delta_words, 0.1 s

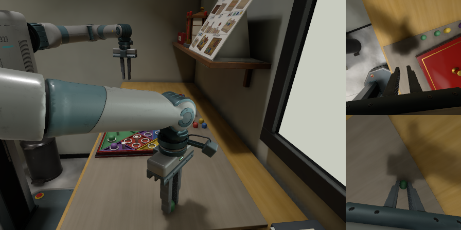R 9 414 375, 0 100 0, -55 0 -84, 24. L -270 277 1180, 0 100 1, 100 0 -6, 22. Base. Camera 1247, 2 40 92, 100 -4 0

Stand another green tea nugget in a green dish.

R left 1 up 8 away 2 close 3 L right 0 B500500500
